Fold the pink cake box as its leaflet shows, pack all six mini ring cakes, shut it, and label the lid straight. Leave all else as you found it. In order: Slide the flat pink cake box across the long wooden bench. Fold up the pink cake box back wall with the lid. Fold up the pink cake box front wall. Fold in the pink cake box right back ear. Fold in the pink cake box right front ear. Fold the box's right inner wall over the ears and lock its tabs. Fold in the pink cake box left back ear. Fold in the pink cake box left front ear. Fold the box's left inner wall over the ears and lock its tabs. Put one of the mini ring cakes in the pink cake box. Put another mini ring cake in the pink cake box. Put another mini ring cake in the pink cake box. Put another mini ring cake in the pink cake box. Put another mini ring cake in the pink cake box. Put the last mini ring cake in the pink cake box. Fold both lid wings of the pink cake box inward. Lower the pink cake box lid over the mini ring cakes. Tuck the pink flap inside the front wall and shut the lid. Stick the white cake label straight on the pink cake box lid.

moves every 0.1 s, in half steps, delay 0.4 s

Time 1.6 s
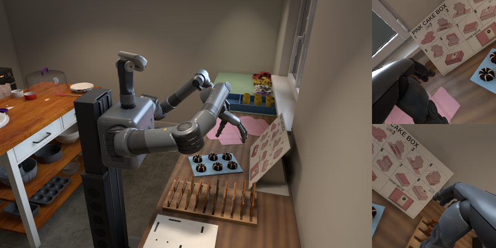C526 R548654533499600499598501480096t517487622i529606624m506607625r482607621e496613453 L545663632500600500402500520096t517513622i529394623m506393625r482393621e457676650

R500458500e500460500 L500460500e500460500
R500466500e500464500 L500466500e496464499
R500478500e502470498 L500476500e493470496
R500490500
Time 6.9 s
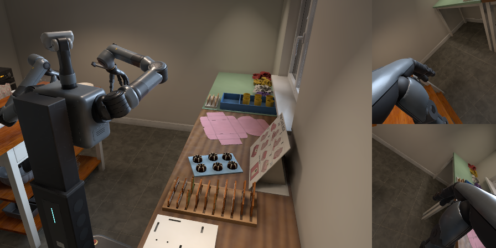C526 R393638662500600499538501593096t517487622i529606623m506607625r482607621e463595602 L296647677500600500463500407096t517513622i529394623m506393625r482393621e262658594

B571505552
B570505550
B568505548
B566504545
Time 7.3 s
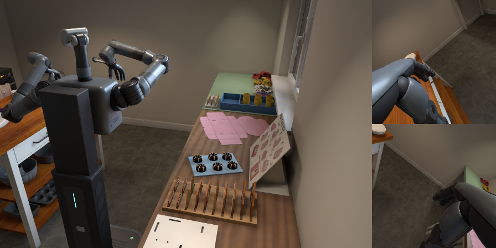C526 R383639693500600499523501597096t517487622i529606623m506607625r482607621e461595646 L284648693500600500478500402096t517513622i529394623m506393625r482393621e264658606

B563504542
B559504540
B554503536
L499498496 B549503531
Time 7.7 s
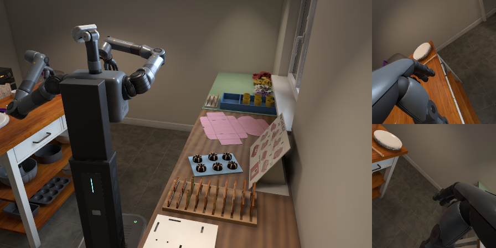C526 R367639723501600499507501600096t517487622i529606623m506607625r482607621e452595688 L269648707500600500494500400096t517513622i529394623m506393625r482393621e264658618

R501498496 B543503528
B536502524
L501498496 B529502516
R503498495 L503498497 B521502511
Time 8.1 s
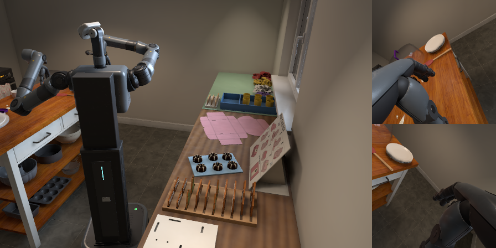C526 R351639746501600499494501600096t517487622i529606623m506607625r482607621e441595720 L256648718500600500506500400096t517513622i529394623m506393625r482393621e262658628

B513501506
B506501501
B502501498
B503501494
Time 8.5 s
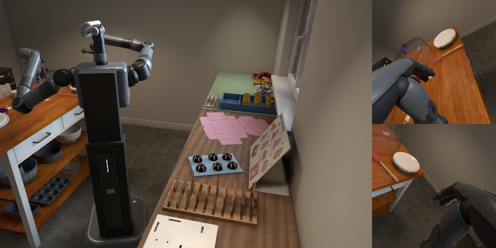C526 R340639759501600499486501599096t517487622i529606623m506607625r482607621e433595738 L247648723500600500514500401096t517513622i529394623m506393625r482393621e261658633

B506501488
B509501481
R501502506 B512501472
L503500507 B515501465
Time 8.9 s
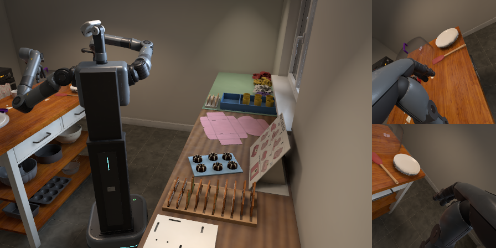C526 R340639761501600499487501599096t517487622i529606623m506607625r482607621e433595740 L248647726500600500514500401096t517513622i529394623m506393625r482393621e261658636

B518500458
R504500501 B520500450
B522500444
L502500502 B525499438
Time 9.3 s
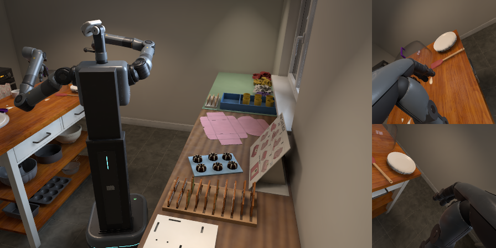C526 R345639767501600499492501600096t517487622i529606623m506607625r482607621e439595741 L251648736500600500509500400096t517513622i529394623m506393625r482393621e260658648

B527499432
R503500503 L503500503 B529498426
B531497422
B533497418
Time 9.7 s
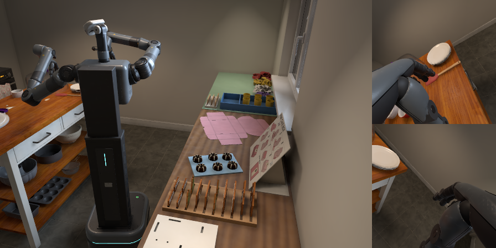C526 R361638779501600499504501600096t517487622i529606623m506607625r482607621e451595742 L263647760500600500497500400096t517513622i529394623m506393625r482393621e261658673

B535497417
B537496416
L502500500 B538496413
B538495413
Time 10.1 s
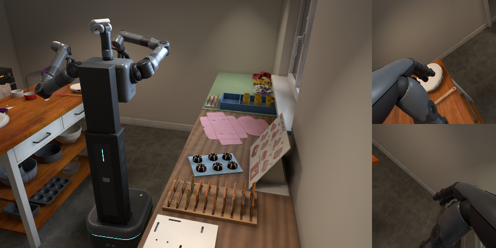C526 R387638793501600499523501597096t517487622i529606623m506607625r482607621e469595738 L288648794500600500478500403096t517513622i529394623m506393625r482393621e270658710

B540495412
B541495412
B541495414
B540495414
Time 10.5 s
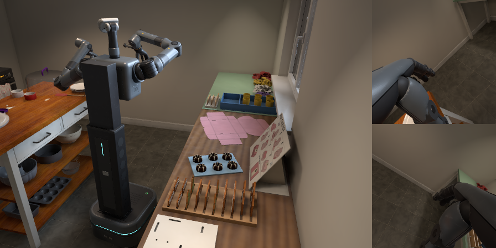C526 R422639803500600499545501589096t517487622i529606623m506607625r482607621e489595730 L327648827500600500455500411096t517513622i529394623m506393625r482393621e289658750

B541495415
B541495417
B540495420
B539495422
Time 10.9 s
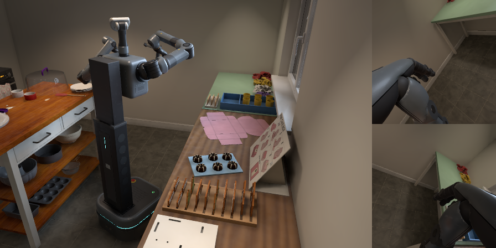C526 R464639803500600499567501574096t517487622i529606623m506607625r482607621e509595715 L378648852500600500433500426096t517513622i529394623m506393625r482393621e321658788

B539495423
B538495425
B536496429
B534496432
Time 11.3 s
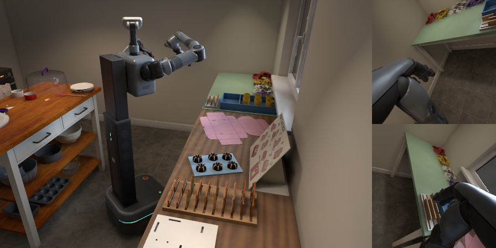C526 R503639793500600499584501554096t517487622i529606623m506607625r482607621e524595696 L433648862500600500416500446096t517513622i529394623m506393625r482393621e361658816

B533496434
B532496437
B530496443
B528497448
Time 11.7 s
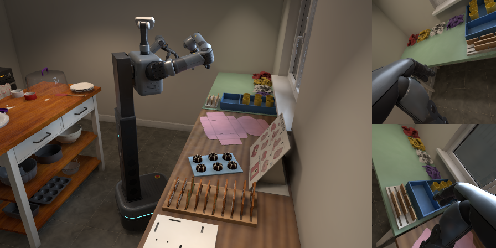C526 R536639775499600499595501532096t517487622i529606623m506607625r482607621e533595677 L484648859500600500405500467096t517513622i529394623m506393625r482393621e403658831

L496498499 B526497454
R496498501 B523498460
B520498465
B518498470
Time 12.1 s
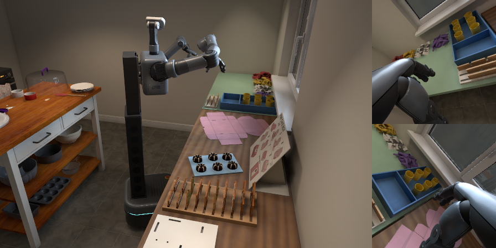C526 R560639753499600499599501511096t517487622i529606623m506607625r482607621e536595658 L528648846500600500401500488096t517513622i529394623m506393625r482393621e441658836

B516498472
B513498478
L500500502 B510498483
R497500503 L495500503 B508499486
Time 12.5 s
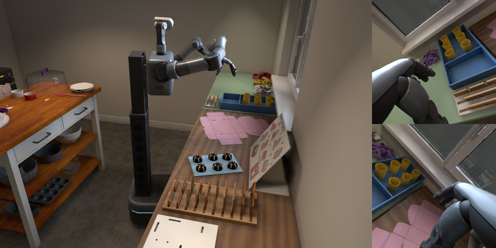C526 R574639735499600499600501497096t517487622i529606623m506607625r482607621e537595646 L555647832500600500400500503096t517513622i529394623m506393625r482393621e467658835

B505499490
B502499494
R498498500
hold
